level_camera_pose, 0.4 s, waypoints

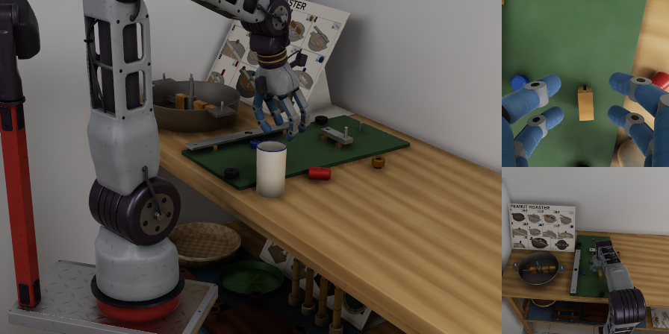R 81 570 1593, 18 97 16, 71 -2 -71, 45, tips 18 -30 146, 18 30 146, -18 31 147, -18 -31 147. Camera 656, 1 38 92, 100 -2 0
R520642648518597516571498429045t500500500i500500500m500500500r500500500

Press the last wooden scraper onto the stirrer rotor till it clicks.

R520643648518597516570499429041t500503500i500497500m500496500r500503500
